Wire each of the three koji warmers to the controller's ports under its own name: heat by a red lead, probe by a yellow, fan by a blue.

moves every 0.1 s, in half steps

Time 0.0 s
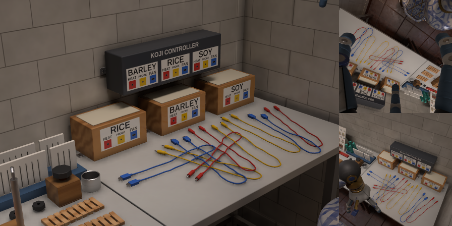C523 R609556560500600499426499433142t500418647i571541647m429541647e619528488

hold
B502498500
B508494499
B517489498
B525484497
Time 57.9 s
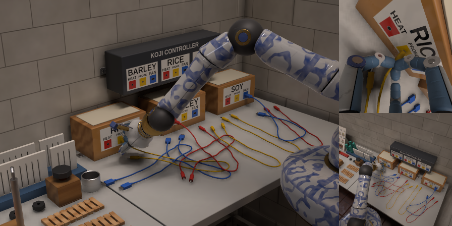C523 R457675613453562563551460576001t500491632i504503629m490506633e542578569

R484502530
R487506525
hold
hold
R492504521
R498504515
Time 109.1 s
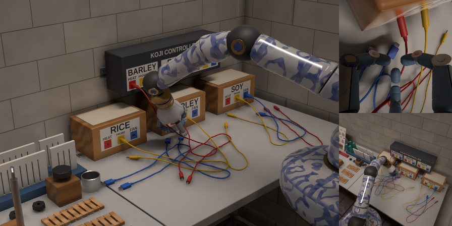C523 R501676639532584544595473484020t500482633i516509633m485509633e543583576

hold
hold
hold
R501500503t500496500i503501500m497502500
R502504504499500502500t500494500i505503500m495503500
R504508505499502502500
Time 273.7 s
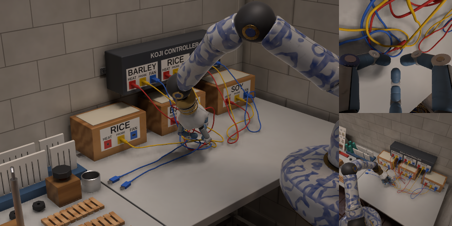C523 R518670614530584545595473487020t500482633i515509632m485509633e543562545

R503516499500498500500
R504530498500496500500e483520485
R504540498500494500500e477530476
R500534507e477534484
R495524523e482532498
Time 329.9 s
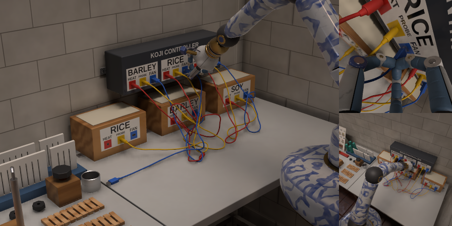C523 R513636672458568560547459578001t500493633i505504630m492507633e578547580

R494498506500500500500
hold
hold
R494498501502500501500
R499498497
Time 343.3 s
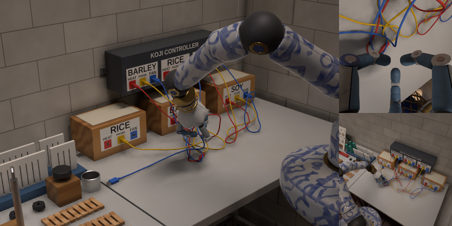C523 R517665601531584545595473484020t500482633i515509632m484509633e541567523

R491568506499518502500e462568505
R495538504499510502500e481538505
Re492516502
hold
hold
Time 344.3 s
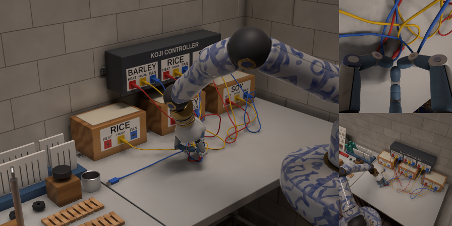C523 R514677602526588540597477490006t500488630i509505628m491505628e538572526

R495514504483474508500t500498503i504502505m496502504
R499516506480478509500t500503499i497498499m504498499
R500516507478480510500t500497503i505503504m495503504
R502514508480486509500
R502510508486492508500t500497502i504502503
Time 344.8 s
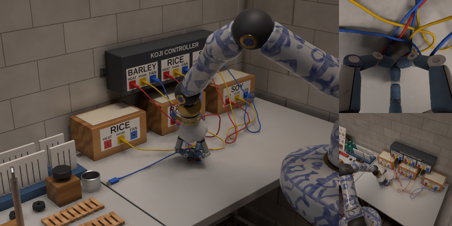C523 R513681603512595528598484512009t500487632i511506631m490506631e541565539

R501504506491496506500
R501500503496498502500
R503500499
hold
R500500500
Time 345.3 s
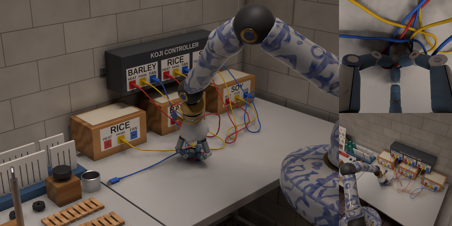C523 R514682603509597524598487514013t500485632i512507632m488507632e542563543

hold
R504502500500502500500
R507506500
R509508501504502498500
R508506498510500495500
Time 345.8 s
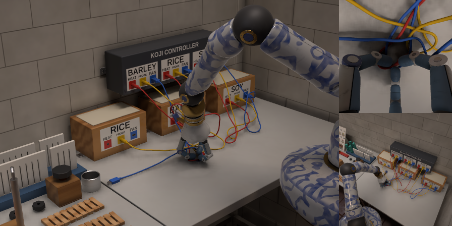C523 R515683603510596525598486513013t500485632i512507633m488507632e542564543

R507506497519500493500
R507506497525500490500
R504506498521500492500
R503506499512500496500
R502508501507500497500m500500501
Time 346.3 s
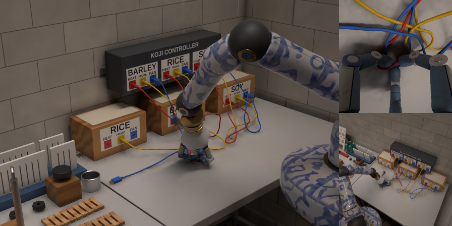C523 R516684603516590540597479510013t500486632i513507632m488507632e538570530

R502500501500500500500
Rt500500501
Rt500500501m499500501
Rm499501501
hold
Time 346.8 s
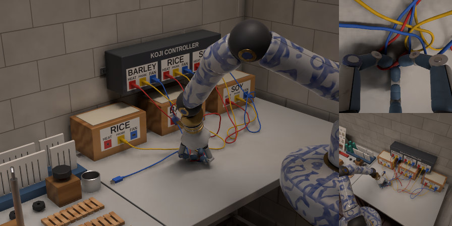C523 R516683603516590540597479510013t500486633i513507633m488507632e538570530

hold
R503506502510498495500t500501499i498499499m501499499
R505512503520496491500t500503498i496498497m504498497
R508514503523496489500t500505498i493496496m506496496
R509514505522498490500
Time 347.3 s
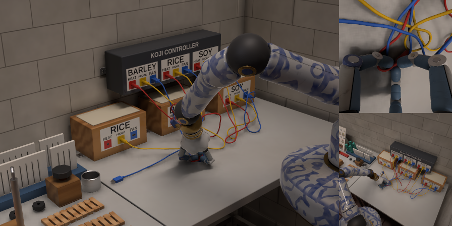C523 R517684604519584552596473509007t500488630i509505630m490507631e536576522

R509512505516500493500t500502500i498499499m503497499
Rt500501501i499500500m503497499
Rt500502500i499500500m503496498
hold
Ri498499499m503496498
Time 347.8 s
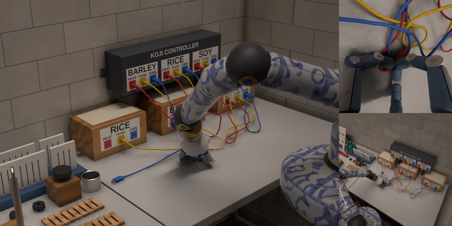C523 R517684604520581555596471508003t500490630i507504629m492507630e536580517

Rt500502500
Rm503496498
Rt500502500
hold
Rm503496498
Rt500501501i500500501m501497499
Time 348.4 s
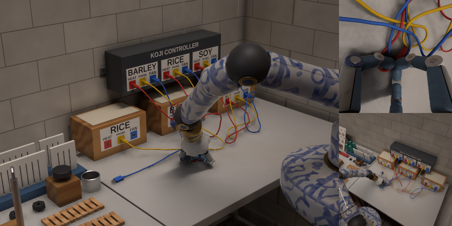C523 R517684604520581555595471508002t500490630i506504629m493507630e536580517

R505510503
R505508503m502497499
R505506503
R505504503
R503500502
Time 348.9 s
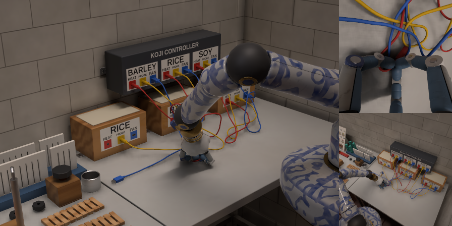C523 R517684604520581555595471508002t500490630i507504630m493506631e536580517

R498496499
R493492496t500502500i498499499m503497498
R489490491m503497498
R487492490t500503499i497498499
R493496493t500502499i498499499
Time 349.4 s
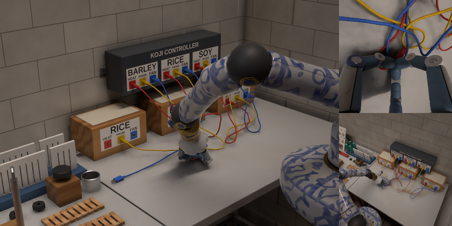C523 R515682603521581556595470508000t500491631i507503630m493505631e536580516

hold
Ri498499499
Rm503498499
R500498500
R497498498500498500500m503498498
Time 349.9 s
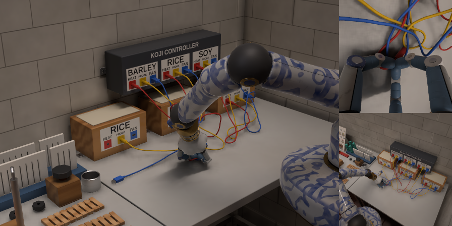C523 R515682603521580556595470508000t500491631i507503630m493504631e536580515

R491498495500494500500t500502499m503498498
R485496491500490500500
R481494488500488500500
R481494486500484500500i497499499
R481492486500482500500
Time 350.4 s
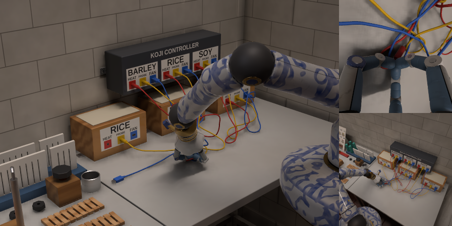C523 R512681601517580557594470515000t500492631i507503630m494504631e537578514

R484486488500478500500
R487482490500476500500
R493484493500478500500
R494486494500482500500t500502499
R497492498500490500500t500500501i500501502m500500501
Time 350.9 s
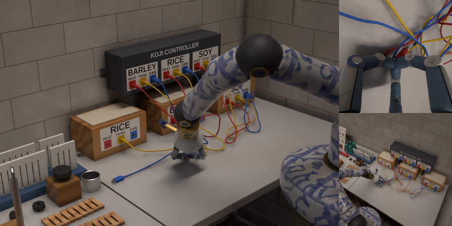C523 R508677598505580559589470534000t500492631i506503631m493504631e541573512

Rt500503501i497499502m499500501
R500500500t500504501
Rt500505500i496498500
Rt500506499i495496499
Rt500503498i496497497m503498498
Rt500506495i492494493m508495495
Rt500507494i491493491m509495494
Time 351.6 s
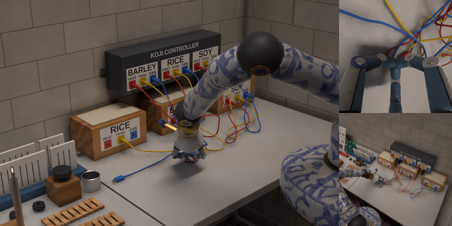C523 R507677598504580559589470535000t500494634i505504634m493504633e541572512

R504500505497504501500t500502496i496496494m504497496
R509502508497508501500t500493499i505502498m496502499
R515502514494512501500t500488500i510506499m492505500
R517504515493514500500t500489501i510506500m492505501
R515502514493514500500t500493500
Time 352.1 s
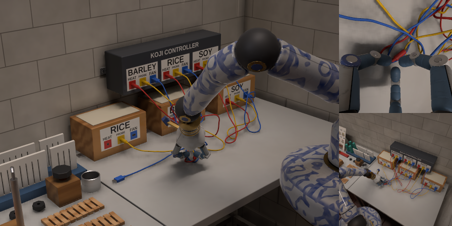C523 R511678600509583555592472528017t500483633i514509632m486508632e540572516

R511502509494510501500t500498500i503501501
Ri501500500
hold
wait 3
R501500503
hold
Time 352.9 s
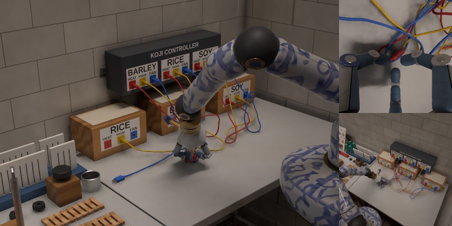C523 R512678601510584553593473526020t500482633i515509633m485509633e540571518

hold
hold
R499502502
R501504503503502499500
R501506506
R503508507502504501500
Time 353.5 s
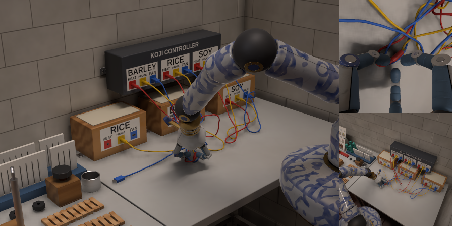C523 R512679602511583554593472524020t500482633i515509633m485509633e539572518

R503510507
R504508505503502499500
R502508504
R501508503
R502510501500502500500
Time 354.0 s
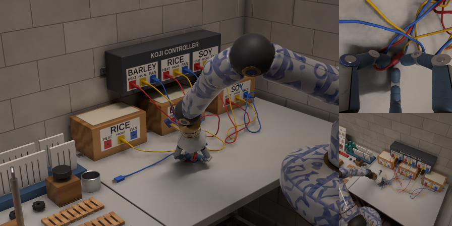C523 R512681603512583555593472522020t500482633i515509633m485509633e538575518

R502510501
R500510500
R500508500
R500506500
R502508501
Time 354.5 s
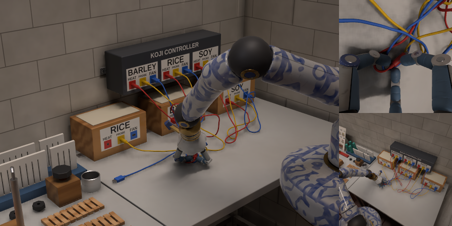C523 R512683603512583555594472522019t500483632i515509633m485509633e537577518

R500498500
hold
hold
Rt500499501
hold
hold
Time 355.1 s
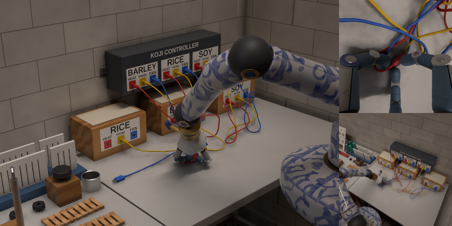C523 R512683603512583555594472522020t500482633i515509633m485509633e537576518

R503506499500498500500t500501500i499499500m501499500
R503510499t500503499i496498498m504498498
R504512500t500502500i498499500m502499500
R504514500t500504501i496498500m504498500
R504514500i501500501m503497501
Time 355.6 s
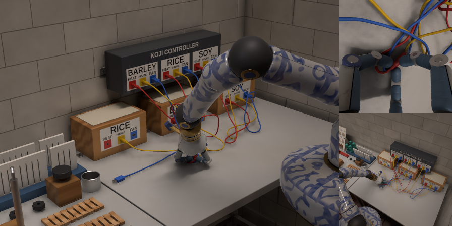C523 R512684603511583555594473523013t500487631i513508632m488509632e537577518

hold
Rt500497501m503496500
Rt500497502m503496500
R503510502m503496500
Rt500498502i499500500m500498500
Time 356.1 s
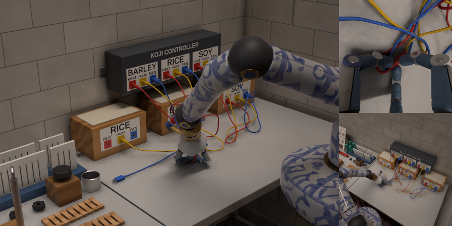C523 R512684603511583555594473522012t500487631i515508633m491508633e537577519

Rt500500501i496498498m502496497
Rt500501500i494497497m504496496
hold
Rm503496497
Rt500501501
